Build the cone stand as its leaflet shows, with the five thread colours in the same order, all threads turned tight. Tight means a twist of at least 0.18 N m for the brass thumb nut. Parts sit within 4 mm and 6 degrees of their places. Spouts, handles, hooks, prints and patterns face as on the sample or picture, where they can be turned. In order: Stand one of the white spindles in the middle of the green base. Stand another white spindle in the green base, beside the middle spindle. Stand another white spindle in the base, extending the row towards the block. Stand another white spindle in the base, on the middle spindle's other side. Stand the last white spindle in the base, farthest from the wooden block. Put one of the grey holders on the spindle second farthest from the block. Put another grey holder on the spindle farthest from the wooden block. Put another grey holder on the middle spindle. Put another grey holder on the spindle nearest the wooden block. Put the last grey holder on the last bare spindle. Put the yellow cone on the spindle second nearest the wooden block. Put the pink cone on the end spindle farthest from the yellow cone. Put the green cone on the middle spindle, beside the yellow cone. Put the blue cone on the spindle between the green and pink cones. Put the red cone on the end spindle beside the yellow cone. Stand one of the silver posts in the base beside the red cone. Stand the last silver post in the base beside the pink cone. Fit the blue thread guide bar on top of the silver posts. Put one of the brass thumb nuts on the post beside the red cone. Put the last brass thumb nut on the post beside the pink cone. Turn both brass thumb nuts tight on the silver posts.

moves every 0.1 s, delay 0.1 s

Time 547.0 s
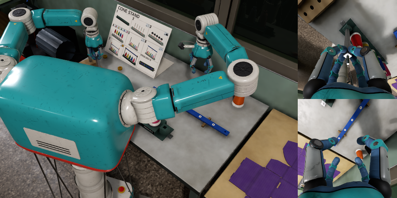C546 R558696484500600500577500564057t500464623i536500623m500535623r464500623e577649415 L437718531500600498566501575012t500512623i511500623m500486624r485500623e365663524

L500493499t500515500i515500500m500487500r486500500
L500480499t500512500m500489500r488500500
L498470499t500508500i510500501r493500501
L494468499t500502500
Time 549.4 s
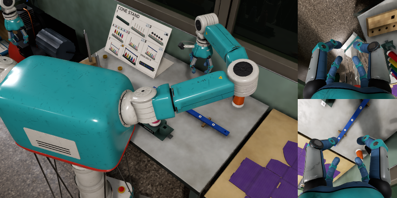C546 R558696484500600500577500564057t500464623i536500623m500535623r464500623e577649415 L342699539500600499542500591038t500526623i525500623m500474623r474500623e301646478

L471504505
L485502502
hold
hold
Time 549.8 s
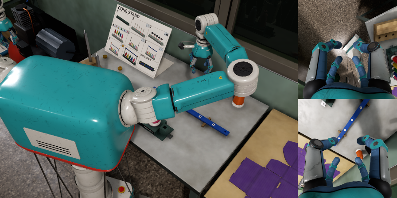C546 R558696484500600500577500564057t500464623i536500623m500535623r464500623e577649415 L331701540500600500540500591038t500526623i525500623m500474623r474500623e300645475

hold
hold
B499500498
B497500488
L500498499 B493500471
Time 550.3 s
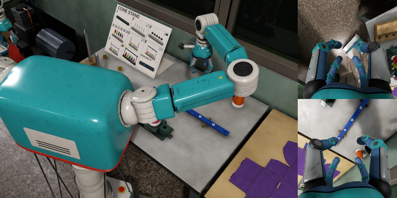C546 R558696484500600500577500564057t500464623i536500623m500535623r464500623e576649413 L331701540500600500541500591038t500526623i525500623m500474623r474500623e300645476

R500498497 L501498499 B488500454
R500498496 B485499443
B483497435
L501499501 B483496429
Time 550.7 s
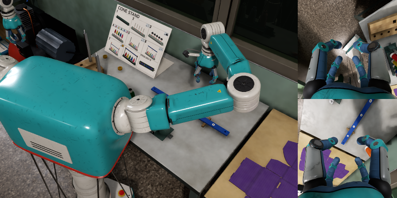C546 R562695462500600500584500554057t500464623i536500623m500535623r464500623e571649388 L345701547500600500552500586038t500526623i525500623m500474623r474500623e307645488

B484495427
R500499499 B486494433
B490492446
R501499501 B494491463
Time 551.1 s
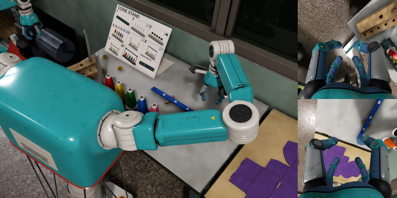C546 R565696436500600500592500540057t500464623i536500623m500535623r464500623e563649362 L363701554500600500564500577038t500526623i525500623m500474623r474500623e317645502

L500500501 B502490477
B514489474
R501500501 B528489469
L504499501 B537490470
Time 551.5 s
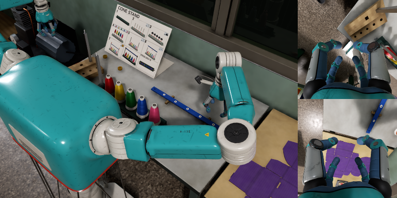C546 R570695421501600500596499528057t500464623i536500623m500535623r464500623e561649350 L385701564500600500573500568038t500526623i525500623m500474623r474500623e334645520

B540492469
B536491472
B526490487
R500499499 L498498498 B512489506
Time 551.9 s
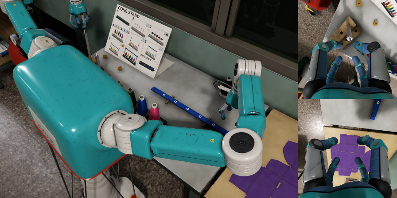C546 R582696414500600500599500513057t500464623i536500623m500535623r464500623e562649345 L420701582500600500583500556038t500526623i525500623m500474623r474500623e360645544

hold
hold
hold
hold
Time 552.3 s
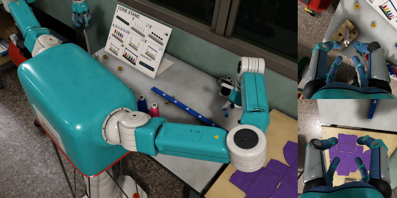C546 R583695418501600500599499516057t500464623i536500623m500535623r464500623e565649349 L415701581500600500581500559038t500526623i525500623m500474623r474500623e356645540

R501500501
hold
hold
hold
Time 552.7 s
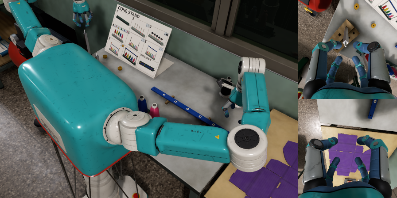C546 R583696418500600500599500516057t500464623i536500623m500535623r464500623e565649349 L416701581500600500581500559038t500526623i525500623m500474623r474500623e356645540

hold
L497514500500501500500t500497500i497500500m500503500r504500500 B500500500
L494527499500502500500t500495500i495500500m500504500r506500500
L495529498500502500500t500495500i495500500m500504500
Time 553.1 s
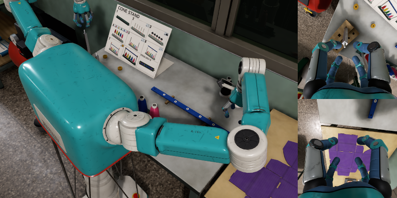C546 R583696418500600500599500516057t500464623i536500623m500535623r464500623e564649348 L416705581500600500582500558036t500524623i524500623m500475623r476500623e356646540

R500499501 L498526500t500495500i495500500m500505500r506500500
L500520500t500495500i495500500m500505500r506500500
L499513499t500495500i495500500m500505500r506500500
L498506499t500495500i495500500m500505500r506500500
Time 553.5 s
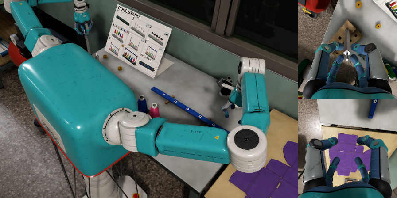C546 R583696418500600500599500516057t500464623i536500623m500535623r464500623e565649349 L415716581500600500583501556024t500518623i519500623m500481623r482500624e357647541

Lt500495500i495500500m500505500r506500500
R500499500 L500500500t500495500i494500500m500505500r506500499
Lt500495500i494500500m500505500r507500499
Lt500495500i498500500m500505500r502500500
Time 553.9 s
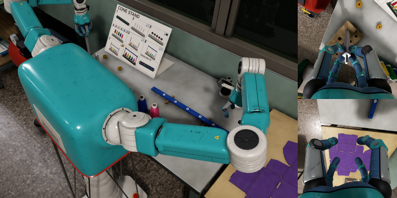C546 R583696418500600500599500516057t500464623i536500623m500535623r464500623e565649349 L415717581500600500583500556013t500512623i514500624m500486623r488500624e357647542

Lt500495497i490500495m500509496r509500495
Lt500484489i474500482m500525483r526500482
Lt500475479i463500466m500536467r537500466
Lt500472477i461500462m500538463r539500461
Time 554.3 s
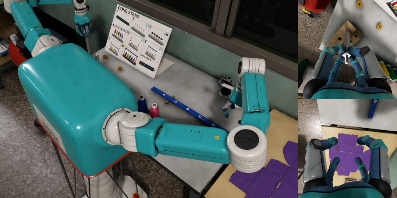C546 R583696418500600500599500516057t500464623i536500623m500535623r464500623e565649349 L415718581500600500583501556008t500510622i512500623m500488623r490500623e357647542

L499491499t500473478i462500463m500537464r538500462
L499482499i462500464m500537465r538500463
L500472500
L501466498
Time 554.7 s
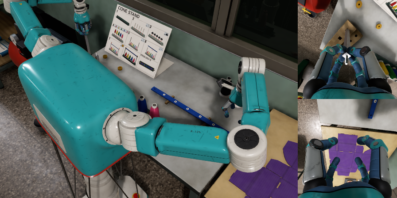C546 R583696418500600500599500516057t500464623i536500623m500535623r464500623e565649349 L415713581499600500582501557007t500509622i511500623m500488622r491500623e356646541

L506472492
L514481485
L525488475
L532490467500499499500
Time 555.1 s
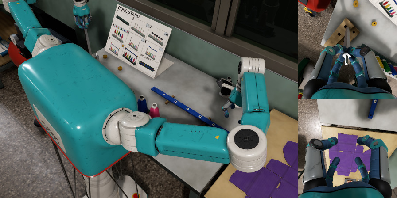C546 R583696418500600500599500516057t500464623i536500623m500535623r464500623e565649349 L419703577500600500582500557007t500509622i511500623m500488622r491500623e357645541

L535492463
R499499498 L537493462500498500500
L538493462500497500500
L538493463e531505517
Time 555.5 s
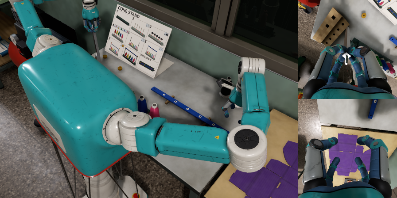C546 R583696418500600500599500516057t500464623i536500623m500535623r464500623e565649349 L435700561500600500581500559007t500509622i511500623m500488622r491500623e366649548

L537493462499498500500
L537493462499497500500
L537493462500497499500
L537492462500497499500
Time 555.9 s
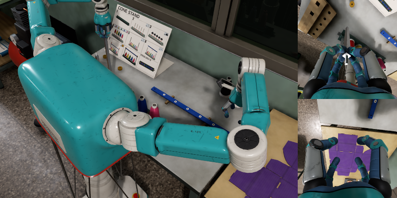C546 R583696418500600500599500516057t500464623i536500623m500535623r464500623e565649349 L452697545500600500579500561007t500509622i511500623m500488622r491500623e383651555

L537492462
L538493463499498500500
L538492463499497500500
L537491463500497500500e554494494
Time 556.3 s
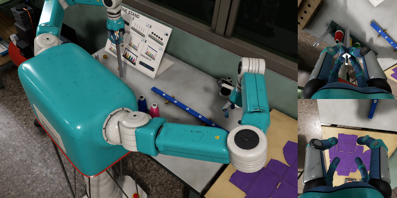C546 R583696418500600500599500516057t500464623i536500623m500535623r464500623e565649349 L469695529500600500577500564007t500509622i511500623m500488622r491500623e407652557

L537490463500498500500e552492490
L538490463500498500500e550493487
L538490464500497499500
L538489464500497499500
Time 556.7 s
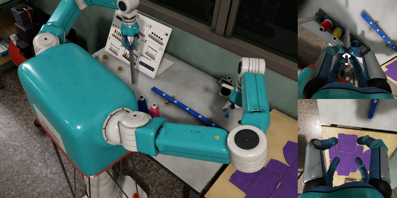C546 R583696418500600500599500516057t500464623i536500623m500535623r464500623e565649349 L486691513499600500574500567007t500509622i511500623m500488622r491500623e430649551

L537488464
L537488464500498500500
L536488463500497500500
L535489462
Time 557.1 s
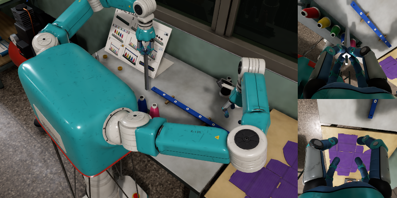C546 R583696418500600500599500516057t500464623i536500623m500535623r464500623e565649349 L503687497499600500572500570007t500509622i511500623m500488622r491500623e449645539

L533491460499498499500
L529494457499497499500
L523500454500497499500
L516506451500498500500
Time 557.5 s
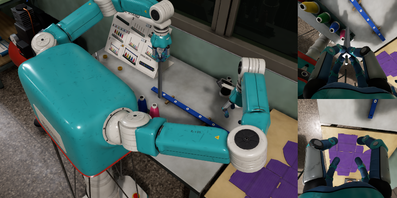C546 R583696418500600500599500516057t500464623i536500623m500535623r464500623e565649349 L517684480500600500569501573007t500509622i511500623m500488622r491500623e463642522

L508513451500498500500
L501518454
R499498500 L498520464
L496519475
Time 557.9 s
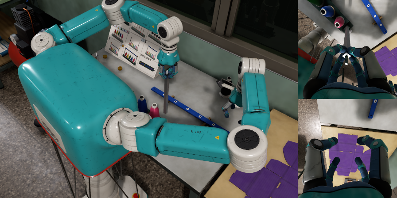C546 R583696418500600500599500516057t500464623i536500623m500535623r464500623e565649349 L521691459499600500567500574007t500509622i511500623m500488622r491500623e471645510

L497511488
hold
L499498500
hold
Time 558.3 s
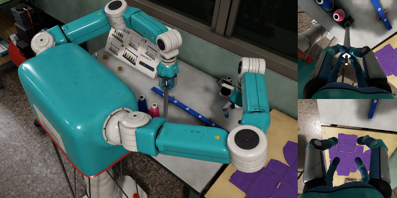C546 R583696418500600500599500516057t500464623i536500623m500535623r464500623e565649349 L520696455500600500567500574007t500509622i511500623m500488622r491500623e472646509

hold
hold
L500501502500499500500
L500504504
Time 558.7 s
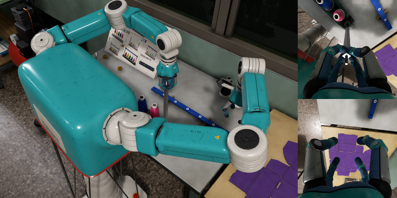C546 R583696418500600500599500516057t500464623i536500623m500535623r464500623e565649349 L520696455500600500567500574007t500509622i511500623m500488622r491500623e472646509

L500506505
L500505505499499500500
L500505503
L500504502
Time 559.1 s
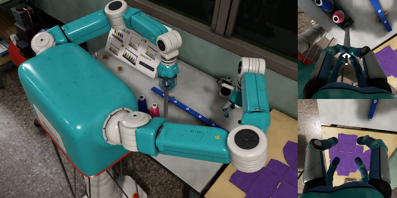C546 R583696418500600500599500516057t500464623i536500623m500535623r464500623e565649349 L521699457500600499566501575007t500509622i511500623m500488622r491500623e472648511

L500503501
L500503500
L499503500
L499502500
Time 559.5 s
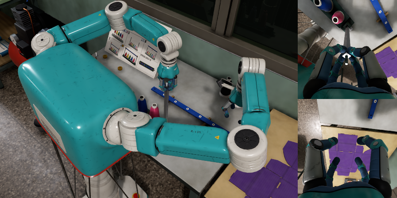C546 R583696418500600500599500516057t500464623i536500623m500535623r464500623e565649349 L521701458500600499566501575007t500509622i511500623m500488622r491500623e472649511

L499502500t500474479i462500465m500537464
L499502499
hold
hold
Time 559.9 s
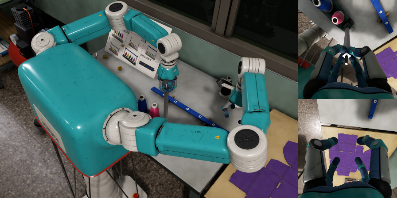C546 R583696418500600500599500516057t500464623i536500623m500535623r464500623e565649349 L521703458500600499566501575007t500509622i511500623m500488622r491500623e472650512

hold
hold
hold
hold
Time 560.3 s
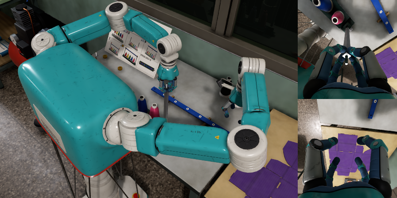C546 R583696418500600500599500516057t500464623i536500623m500535623r464500623e565649349 L521703458500600499566501575007t500509622i511500623m500488622r491500623e472650512

hold
L499500499
L498502500
L498504500
L498504500
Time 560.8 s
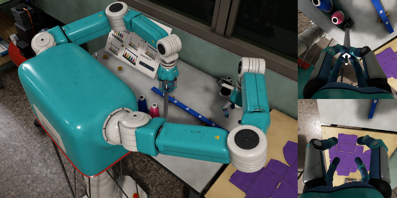C546 R583696418500600500599500516057t500464623i536500623m500535623r464500623e565649349 L520704458500600499566501575007t500509622i511500623m500488622r491500623e472651512

L499504499500501500500
L499504500
L499504500
L499503499
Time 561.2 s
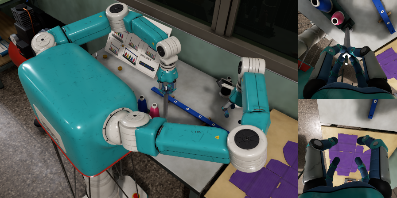C546 R583696418500600500599500516057t500464623i536500623m500535623r464500623e565649349 L520706458499600499567501575007t500509622i511500623m500488622r491500623e472652512

L499503499
L499504499
L500504500
L500504500
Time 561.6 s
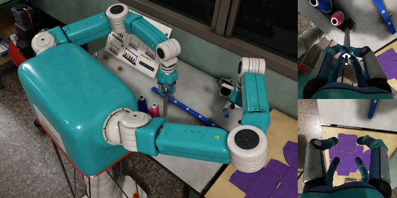C546 R583696418500600500599500516057t500464623i536500623m500535623r464500623e565649349 L520708458500600499567501575007t500509622i511500623m500488622r491500623e472653512

L499505500
L499506499
L499507499
L499508499
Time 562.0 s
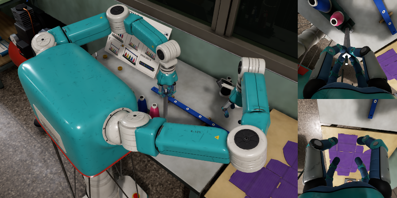C546 R583696418500600500599500516057t500464623i536500623m500535623r464500623e565649349 L520710458500600499567501575007t500509622i511500623m500489622r491500622e472654512

L499509500
L500509500
L500508499
L499508499
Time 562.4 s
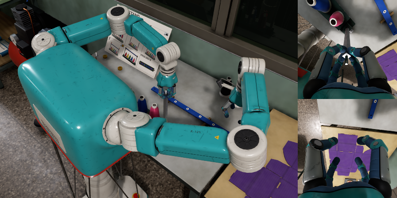C546 R583696418500600500599500516057t500464623i536500623m500535623r464500623e565649349 L520712458500600499567501575007t500509622i511500623m500489622r491500622e472656512

L499509500
L499509500
L499508499
L499508499
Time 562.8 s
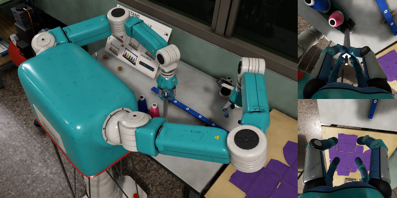C546 R583696418500600500599500516057t500464623i536500623m500535623r464500623e565649349 L520715458500600499567501575007t500509622i511500622m500489622r491500622e473657512

L500509500
L500509500
L499509500
L499508500
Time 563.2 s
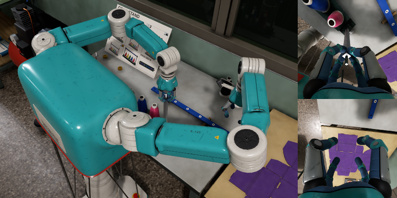C546 R583696418500600500599500516057t500464623i536500623m500535623r464500623e565649349 L521717458500600499567501575007t500509622i511500622m500489622r491500622e473658512

L499508500
L499510500
L499512500
L499514500t500474478i462500464m500537465
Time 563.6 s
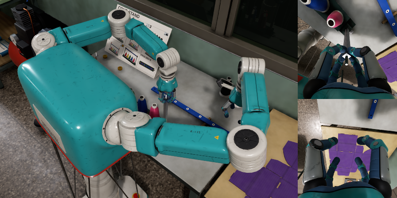C546 R583696418500600500599500516057t500464623i536500623m500535623r464500623e565649349 L521718457500600498567501575007t500509622i511500622m500489622r491500622e473659512

L499499500
hold
hold
L499499500
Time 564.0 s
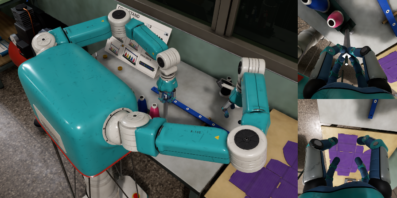C546 R584696418500600500599500516057t500464623i536500623m500535623r464500623e565649349 L521718458500600499567501575007t500509622i511500622m500489622r491500622e473658512

hold
hold
R495508512500503500500 L499500500t500485491i477500485m500522486r523500485
R489517524500507500500 L499501500t500501500i499500500m500501500r501500500
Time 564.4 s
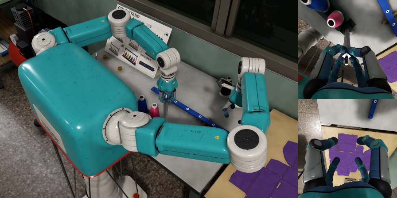C546 R583696419500600500599500515057t500464623i536500623m500535623r464500623e566650351 L521718458500600499567501575007t500509622i511500622m500489622r491500622e473658512

R487521528500512500500 L499501500t500501500i501500500m500499500r499500500
R488520527500516499500 L499500500t500502500i502500500m500498500r498500500
R489519525500518499500 Lt500503499i503500499m500497499r497500499
R489519524500519500500 L499496500t500508500i507500500m500493500r491500500
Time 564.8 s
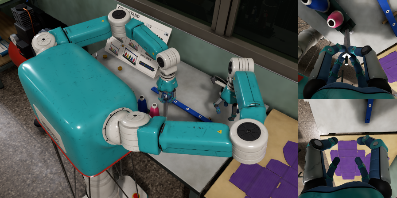C546 R578706431501600500600499496057t500464623i536500623m500535623r464500623e569654361 L520718458499600499567501575013t500512622i514500623m500486623r488500623e473658512

R489518525500519500500 L499483500t500518501i517500500m500483500r480500499
R488518525500519500500 L499469500t500521501i520500500m500480500r478500500
R488518524501519499500 L496466503i516500500m500485500r484500500
R488518524501519499500 L491469510t500508500
